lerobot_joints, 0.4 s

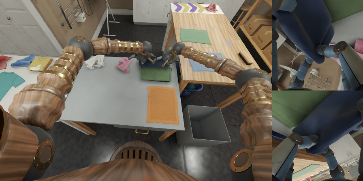R joints 39 72 -98 79 51 -52 39, 914 -196 944, 54 10 -84, 81 22 55, 3, tips 0 -7 176, 116 0 177, 1 15 179, -116 0 177. L joints 13 80 -109 70 49 -61 86, 915 23 944, 56 10 -82, -81 -15 -57, 3, tips 0 8 175, 124 0 174, 2 -15 175, -115 0 177. Torso joints 442. Base. Head 5 58. Camera 109 4 1672, 52 5 -85, 9 -100 0
{"right_j1.pos": 38.5, "right_j2.pos": 72.1, "right_j3.pos": -98.4, "right_j4.pos": 79.2, "right_j5.pos": 51.1, "right_j6.pos": -52.1, "right_j7.pos": 39.1, "right_grip.pos": 1, "right_thumb_x.pos": 0.0, "right_thumb_y.pos": -7.0, "right_thumb_z.pos": 176.3, "right_index_x.pos": 115.9, "right_index_y.pos": 0.0, "right_index_z.pos": 177.2, "right_middle_x.pos": 0.7, "right_middle_y.pos": 15.2, "right_middle_z.pos": 178.6, "right_ring_x.pos": -116.0, "right_ring_y.pos": 0.0, "right_ring_z.pos": 177.1, "left_j1.pos": 13.1, "left_j2.pos": 80.4, "left_j3.pos": -109.2, "left_j4.pos": 69.7, "left_j5.pos": 49.4, "left_j6.pos": -60.8, "left_j7.pos": 86.0, "left_grip.pos": 1, "left_thumb_x.pos": 0.0, "left_thumb_y.pos": 7.6, "left_thumb_z.pos": 174.6, "left_index_x.pos": 124.3, "left_index_y.pos": 0.0, "left_index_z.pos": 174.0, "left_middle_x.pos": 2.1, "left_middle_y.pos": -14.9, "left_middle_z.pos": 174.8, "left_ring_x.pos": -115.3, "left_ring_y.pos": 0.0, "left_ring_z.pos": 176.6, "t1.pos": 442.4, "forward.pos": 0.0, "left.pos": 0.0, "turn_left.pos": 0.0, "pan.pos": 5.0, "tilt.pos": 58.0}

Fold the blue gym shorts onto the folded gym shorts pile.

{"right_j1.pos": 39.1, "right_j2.pos": 71.8, "right_j3.pos": -98.8, "right_j4.pos": 80.0, "right_j5.pos": 50.2, "right_j6.pos": -51.7, "right_j7.pos": 39.2, "right_grip.pos": 0, "right_thumb_x.pos": 0.0, "right_thumb_y.pos": 20.3, "right_thumb_z.pos": 154.7, "right_index_x.pos": 115.5, "right_index_y.pos": 0.0, "right_index_z.pos": 177.4, "right_middle_x.pos": -0.3, "right_middle_y.pos": -28.1, "right_middle_z.pos": 143.5, "right_ring_x.pos": -115.6, "right_ring_y.pos": 0.0, "right_ring_z.pos": 177.3, "left_j1.pos": 13.4, "left_j2.pos": 80.1, "left_j3.pos": -109.5, "left_j4.pos": 70.5, "left_j5.pos": 48.2, "left_j6.pos": -60.9, "left_j7.pos": 87.1, "left_grip.pos": 0, "left_thumb_x.pos": 0.0, "left_thumb_y.pos": -15.7, "left_thumb_z.pos": 156.9, "left_index_x.pos": 129.2, "left_index_y.pos": 0.0, "left_index_z.pos": 170.6, "left_middle_x.pos": 0.5, "left_middle_y.pos": 19.7, "left_middle_z.pos": 147.1, "left_ring_x.pos": -115.3, "left_ring_y.pos": 0.0, "left_ring_z.pos": 176.6, "t1.pos": 442.1, "forward.pos": 0.0, "left.pos": 0.1, "turn_left.pos": 0.0, "pan.pos": 4.9, "tilt.pos": 58.0}
